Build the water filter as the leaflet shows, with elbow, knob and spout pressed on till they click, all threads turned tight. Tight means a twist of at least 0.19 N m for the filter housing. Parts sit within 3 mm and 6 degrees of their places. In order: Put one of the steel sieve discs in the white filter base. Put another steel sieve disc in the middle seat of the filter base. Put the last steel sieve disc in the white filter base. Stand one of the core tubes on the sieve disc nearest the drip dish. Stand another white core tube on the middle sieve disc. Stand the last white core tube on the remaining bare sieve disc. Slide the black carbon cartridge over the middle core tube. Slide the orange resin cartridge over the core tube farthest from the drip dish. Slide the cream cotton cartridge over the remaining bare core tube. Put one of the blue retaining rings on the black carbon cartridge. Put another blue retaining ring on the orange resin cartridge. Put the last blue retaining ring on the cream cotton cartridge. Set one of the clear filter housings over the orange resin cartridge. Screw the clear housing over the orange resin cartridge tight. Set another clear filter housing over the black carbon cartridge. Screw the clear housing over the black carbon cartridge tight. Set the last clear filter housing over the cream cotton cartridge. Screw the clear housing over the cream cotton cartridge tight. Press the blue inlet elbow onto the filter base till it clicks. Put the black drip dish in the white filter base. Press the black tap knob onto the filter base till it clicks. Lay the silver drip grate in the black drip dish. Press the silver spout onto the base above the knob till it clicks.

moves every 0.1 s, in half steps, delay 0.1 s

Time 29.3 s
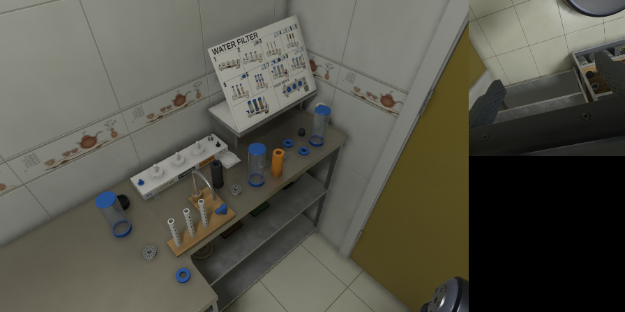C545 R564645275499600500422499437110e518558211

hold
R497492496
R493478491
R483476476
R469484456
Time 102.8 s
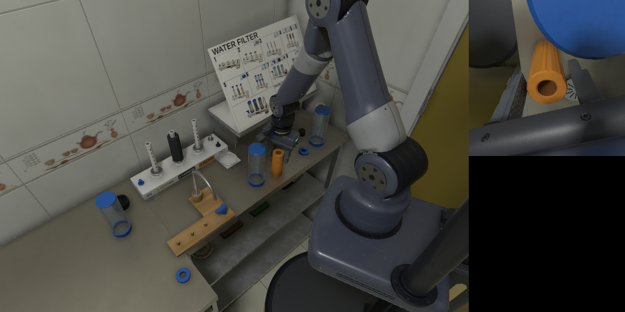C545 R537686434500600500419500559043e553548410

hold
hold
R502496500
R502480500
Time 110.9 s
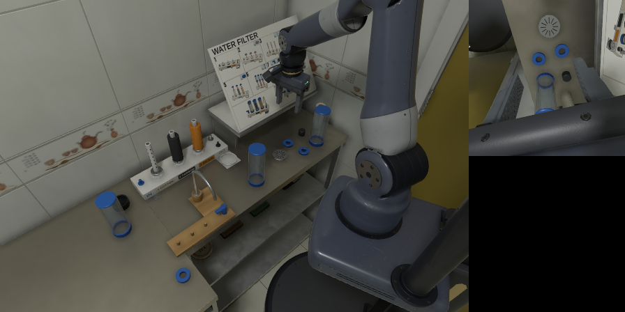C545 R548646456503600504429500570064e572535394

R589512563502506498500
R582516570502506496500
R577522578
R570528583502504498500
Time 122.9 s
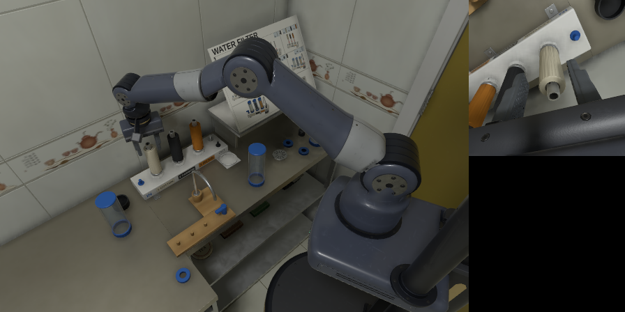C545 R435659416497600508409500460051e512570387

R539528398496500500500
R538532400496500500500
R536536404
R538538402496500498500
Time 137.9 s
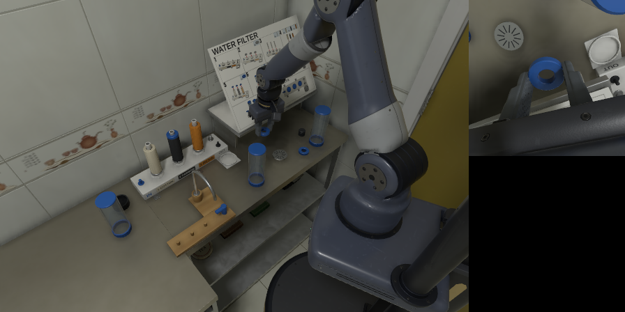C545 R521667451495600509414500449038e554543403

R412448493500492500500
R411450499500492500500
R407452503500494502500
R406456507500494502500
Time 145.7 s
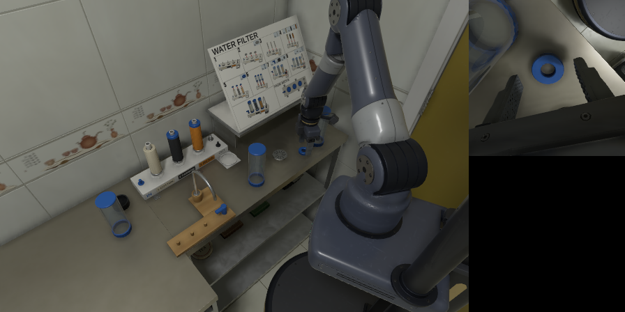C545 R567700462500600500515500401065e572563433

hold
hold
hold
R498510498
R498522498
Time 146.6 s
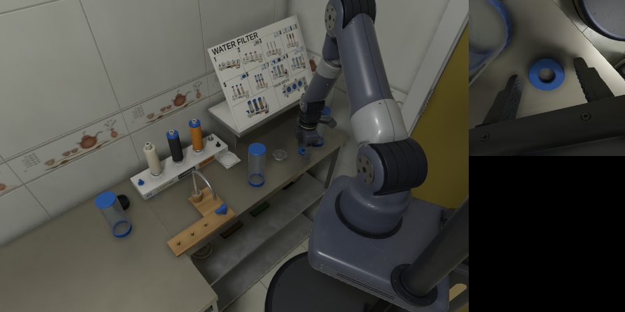C545 R566705461500600500515500401065e571567436

hold
R500500498500500500465
hold
hold
hold
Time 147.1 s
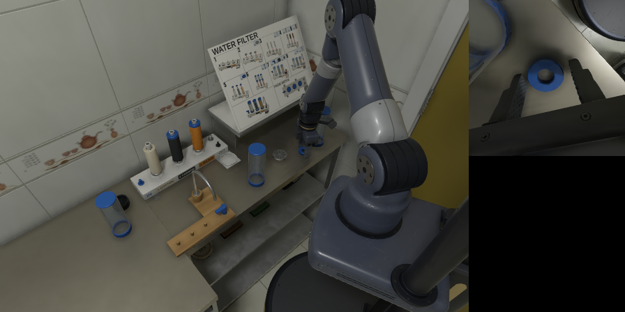C545 R566705461500600500515500401050e571567436

hold
hold
R500488500
R500468500500500500492
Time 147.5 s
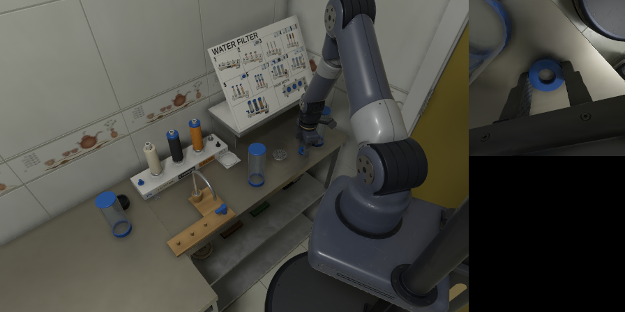C545 R566705461500600500515500401038e571566435

R500444500
R500424498
R485416494
R457422489
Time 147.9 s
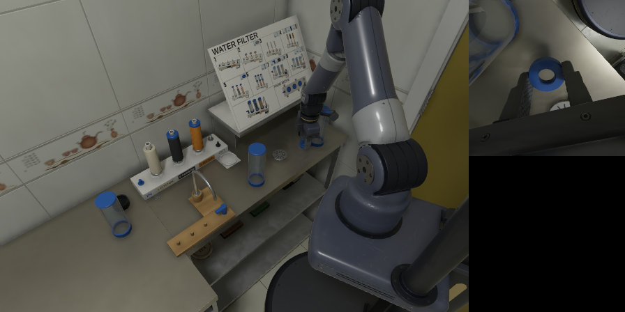C545 R566692461500600500515500401038e572555426

R432434482
R416444478
R404450474
R400456474
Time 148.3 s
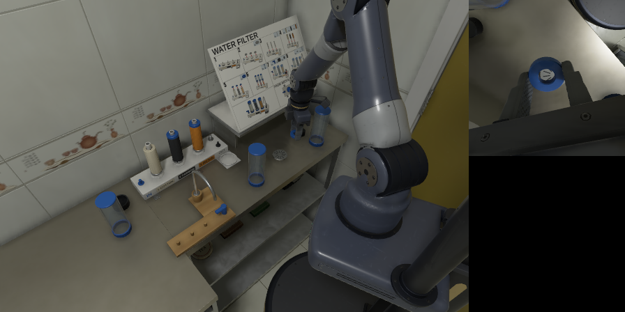C545 R550678457501600500515500401038e564547415

R400458474
R402462474500500502500
R400462474
R400464474
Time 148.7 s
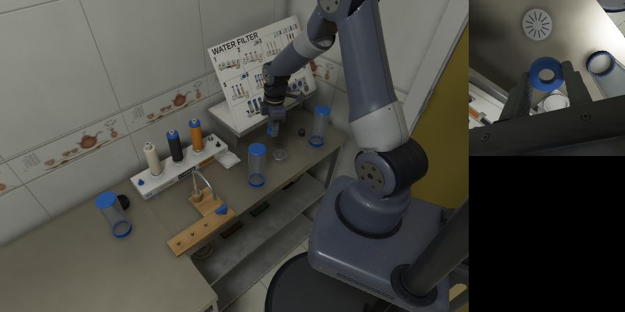C545 R531670452501600500515500401038e557545408

R398466474
R398466474
R400468474
R400468474
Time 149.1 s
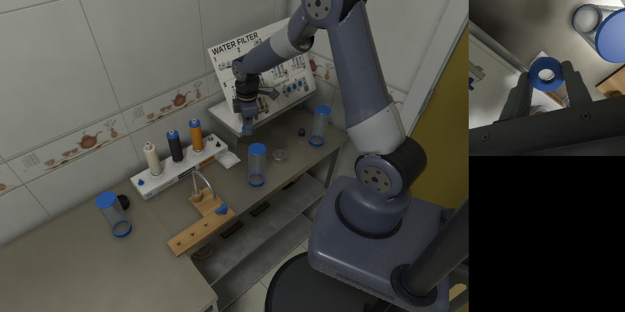C545 R506661446501600500515500401038e547546401

R398468474
R400468474
R400470476
R398470475
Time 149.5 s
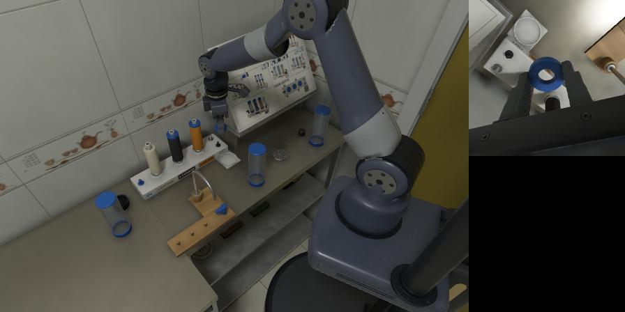C545 R483654441501600500515500401038e537550398

R398472474
R398474474
R398476475500500502500
R398478475
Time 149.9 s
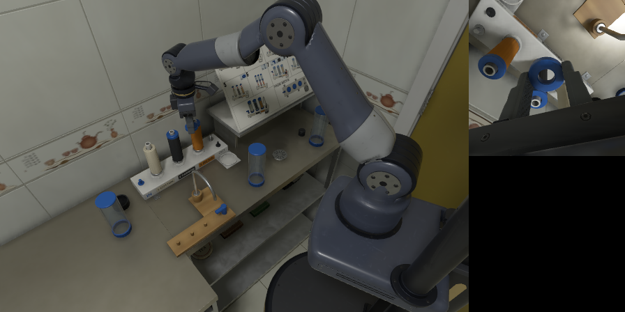C545 R463649436501600500515500401038e528556397

R398480477
R400486480
R413496485
R436506492
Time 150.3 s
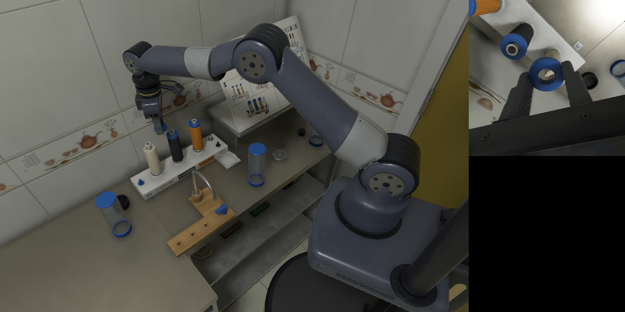C545 R438645431501600500515500401038e512577396

R460510497
R480510500
R494508501
R500506502
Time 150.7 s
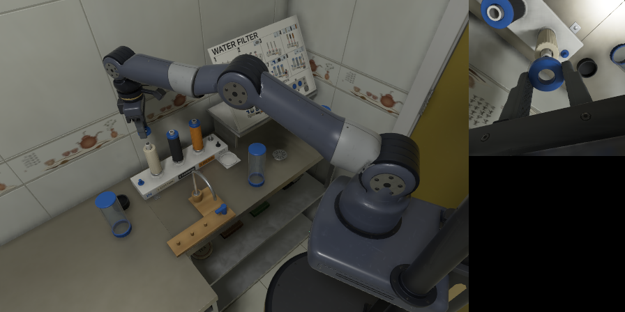C545 R430648430500600500515500401038e507586397

hold
R502498502
hold
hold
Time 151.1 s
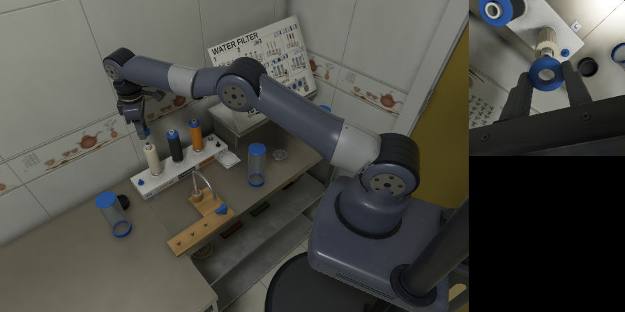C545 R429648430500600500515500401038e507587397

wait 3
R504498500
R506498501
hold
hold
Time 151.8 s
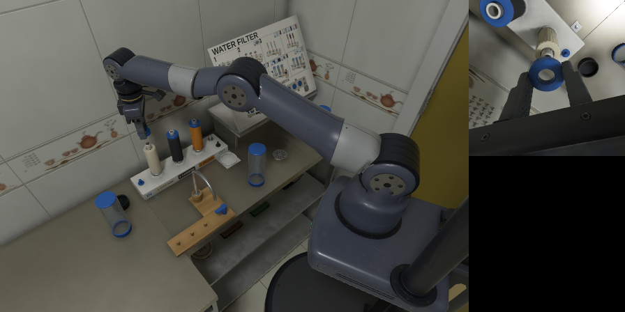C545 R430648431500600500515500401038e507586397

hold
R502516500
R502534498
R504544498
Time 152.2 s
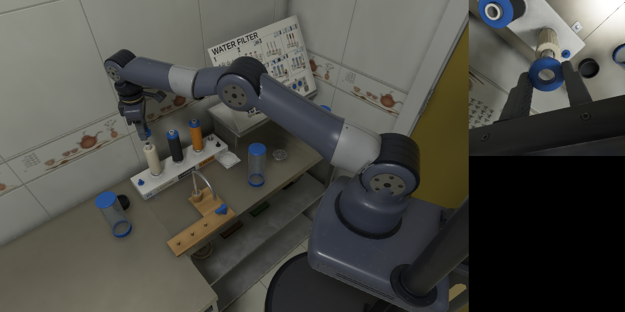C545 R430652431500600500515500401038e507587397

R504542498
R504536498
R502528498
R502522498
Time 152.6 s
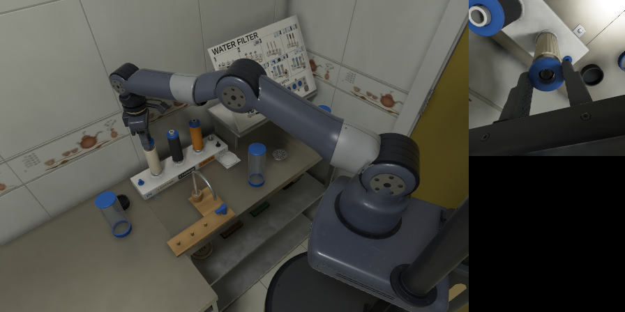C545 R430660430500600500515500401037e506588397

R502520500
R504512500
R504502500
hold
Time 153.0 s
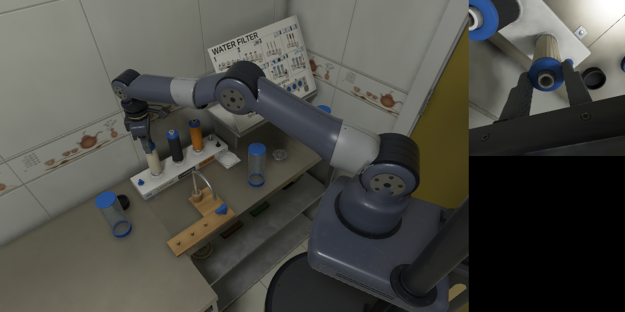C545 R430663430500600500515500401037e506589397

hold
R502498500500500500513
hold
hold
hold
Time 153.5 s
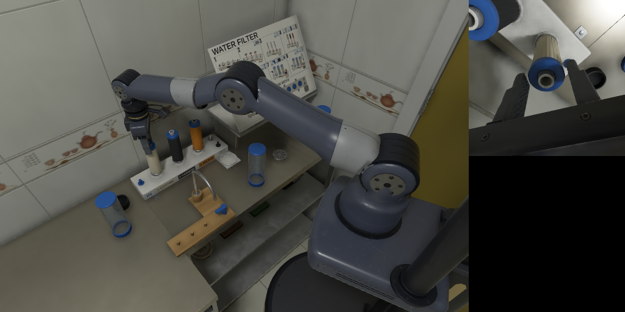C545 R430663430500600500515500401050e506589397

R502490500
R502476500
R513462495
R528454489500498500500
